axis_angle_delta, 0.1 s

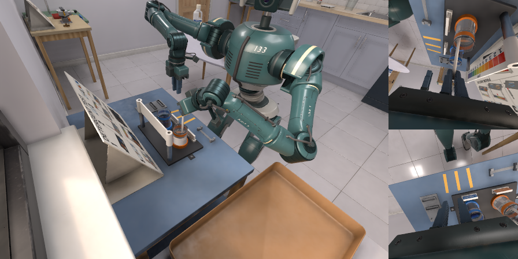R 335 -173 146, 0 0 -100, 9 100 0, 22. L 440 -4 179, -5 -71 -70, 100 -8 0, 7. Base. Camera 818 429 599, -53 -52 -67, -74 67 7

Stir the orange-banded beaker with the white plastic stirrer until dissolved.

right position: 0.0 0.0 -0.1
left position: 1.8 1.7 -0.1; rotation: -0.13 0.69 -0.71 0.4; gripper: 0.0
base: 0.0 0.0 0.0
